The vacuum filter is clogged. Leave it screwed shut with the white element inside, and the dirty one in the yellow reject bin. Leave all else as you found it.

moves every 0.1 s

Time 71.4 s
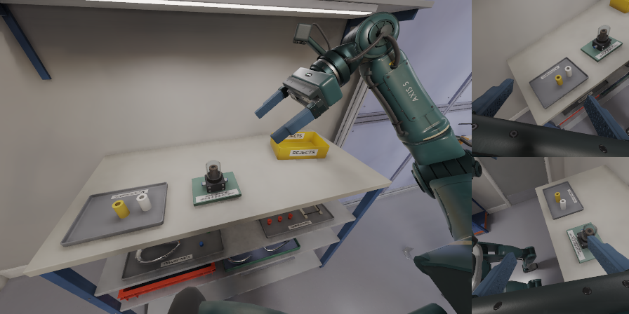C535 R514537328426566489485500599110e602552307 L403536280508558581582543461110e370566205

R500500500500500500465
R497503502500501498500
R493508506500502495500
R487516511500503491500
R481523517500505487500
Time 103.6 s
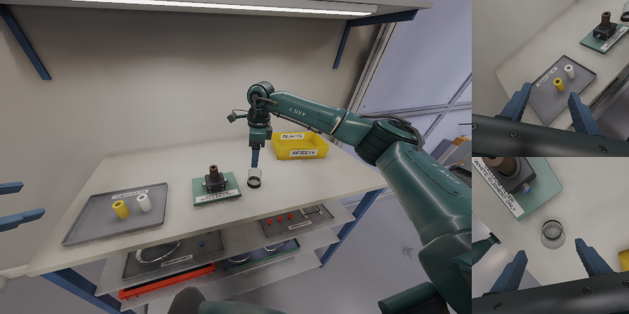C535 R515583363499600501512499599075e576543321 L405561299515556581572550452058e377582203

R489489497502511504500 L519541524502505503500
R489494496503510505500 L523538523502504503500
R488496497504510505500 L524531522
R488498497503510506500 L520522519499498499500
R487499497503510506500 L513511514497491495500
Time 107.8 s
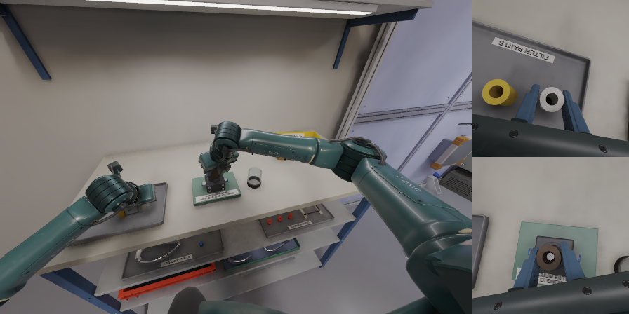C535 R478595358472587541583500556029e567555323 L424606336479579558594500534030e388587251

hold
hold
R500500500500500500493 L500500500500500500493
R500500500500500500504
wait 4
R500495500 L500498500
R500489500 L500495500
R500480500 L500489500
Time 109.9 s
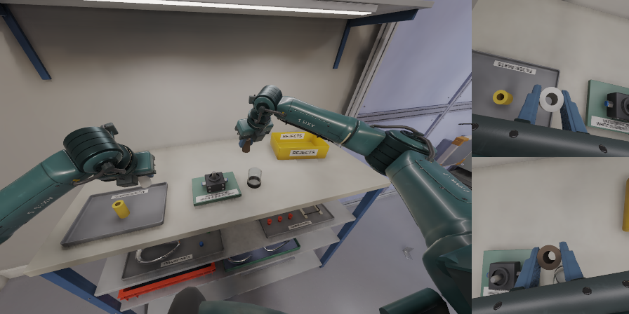C535 R510579381479587545591500541029e584548318 L433580338485579560597500524029e386568265

R543504531501506500500 L534498506500512499500
R544504532501506500500 L536501506500513500500
R544504532500507500500 L537502506500512500500
R543504531500507500500 L537502505500512500500
R543504531501507500500 L537501505500513500500
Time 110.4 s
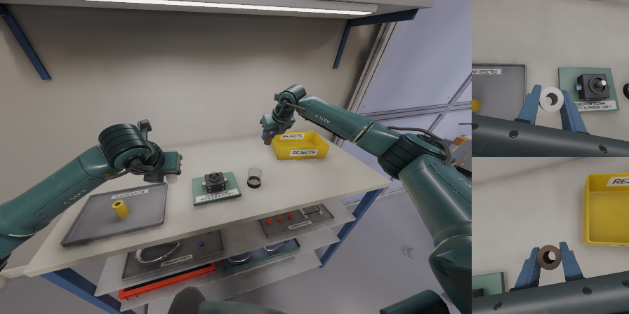C535 R534582399485587547595501530029e589548316 L453580341499579562600501501029e395569273

R544503531501507499500 L537502505500513499500
R543503531500507499500 L537502505500512499500
R542503531500506500500 L534502505500511500500
R541503530501506500500 L532501505500511500500
R533503524501505500500 L523501503500508499500
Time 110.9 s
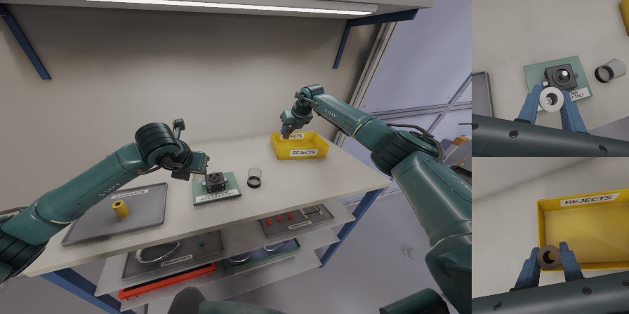C535 R558584416491587549598500518029e585547318 L472581344513579560598500479029e404569280

R522501517501504500500 L514500502501505499500
R510500509 L506500501
L502500500
hold
hold
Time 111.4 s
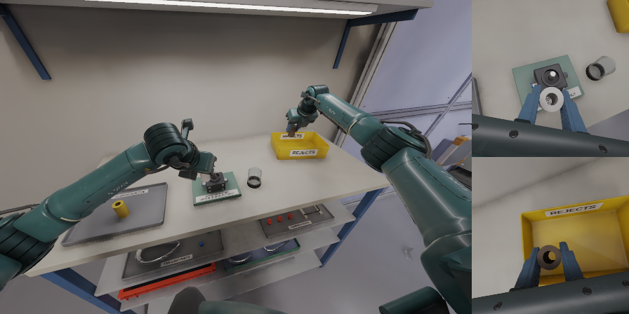C535 R564585421493586550599500514029e581546320 L476581344516578560597500474029e406569281

R500503500 L502500506
R500507500 L505501514
R501513500 L508501523
R502518500 L509502528
R501522500 L508505525500500500500
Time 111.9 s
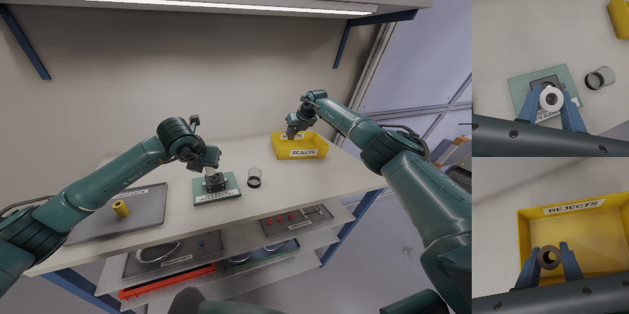C535 R565590421493586550599500514029e581549319 L479582354516579560597500475029e411567285

R501523501 L506508518
R500523501 L503510510
R500523500 L501511503
R500522499500501500500 L500512500500500500500
R500519500 L500514500
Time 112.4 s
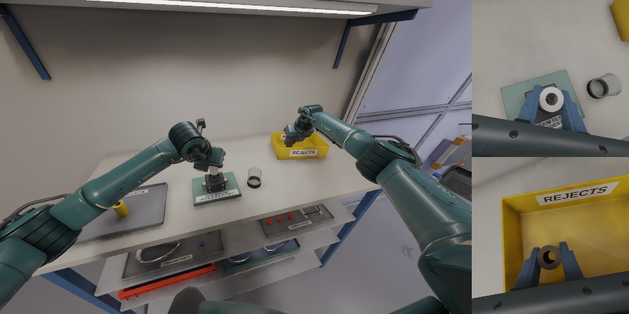C535 R565602421493586550599500514029e581554319 L481587359516579560597500475029e414569285

R500515500 L501517500
R500511500 L500516500
R500507500 L500510500
R500504500 L500506500
hold
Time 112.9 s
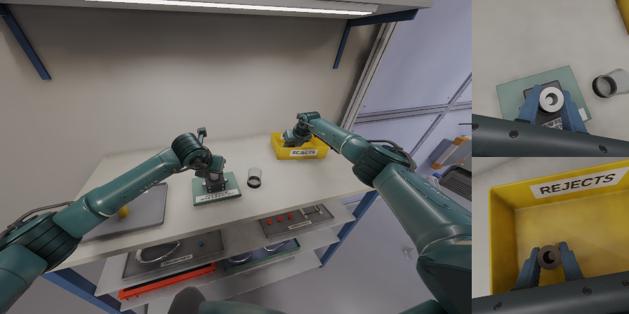C535 R565608421493586550599500514029e580557319 L481594359516579560597500474029e414572284

hold
hold
R500500501500500500517 L500501500500500500517
hold
hold
L500500500
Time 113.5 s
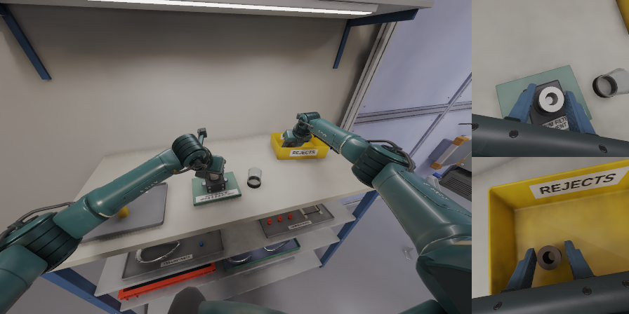C535 R565608421493586550599500514046e580557319 L481594359516579560597500474046e414572284

hold
hold
R500494500 L500496499
R500484499 L499490497
R500471499 L497482493
R500458498 L495474489
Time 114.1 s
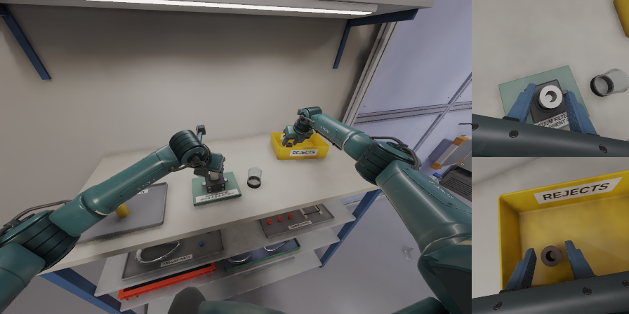C535 R565601421493586550599500514046e581554319 L480590357516578560597500475046e413571284

R495454493498499499500 L490471485
R486460484496497498500 L482473482
R477475474493494497500 L471479481
R471492465491492497500 L462486479
R465503459489491496500 L458492478
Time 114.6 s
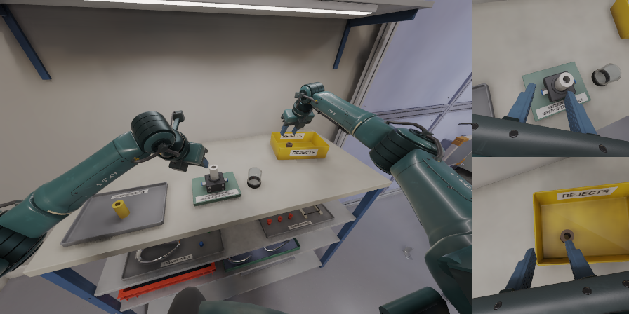C535 R556584410493591541598498522046e586547318 L468577347516578560597500475046e401566279

R464508457488490496500 L456494478
R463509457488490496500 L456495479
R464510457489491496500 L456495479
R463509457489491496500 L456494479
R463509457488490496500 L457494479
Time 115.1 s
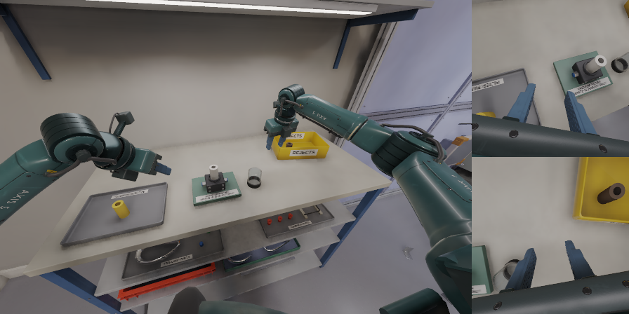C535 R536588386495598521592496539046e586548318 L443574335516578560597500475046e382566261

R463509457488490497500 L463495482
R464509458488491497500 L472497486
R469508463490492496529 L484498492
R477506472492494497500
R486503483495496499500 L499500500
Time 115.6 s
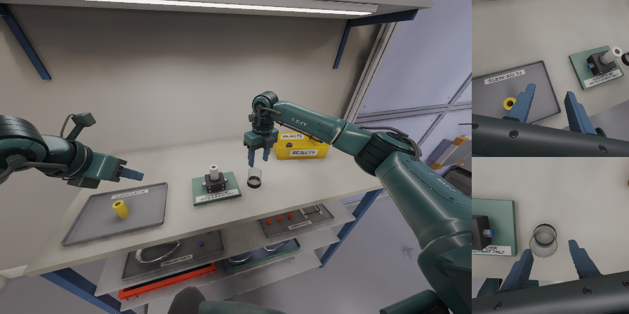C535 R519592366500600502585499553060e578549321 L431572328516578560597500475046e375564249

hold
R499501498 L500500500
hold
R500500500
hold
hold
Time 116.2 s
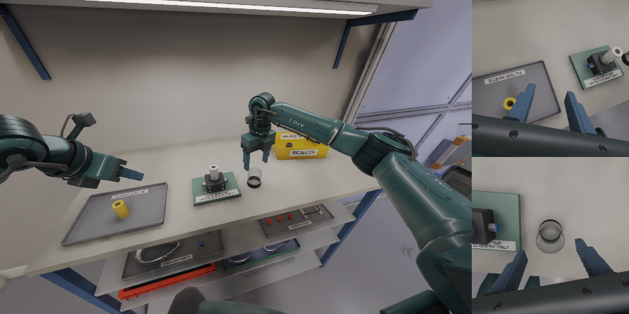C535 R517592364500600500584500555075e578550321 L431572328516579560597500475046e375564249

R500506501
R500514501500500500491
R500523500e500506500
R500528500
R500527500
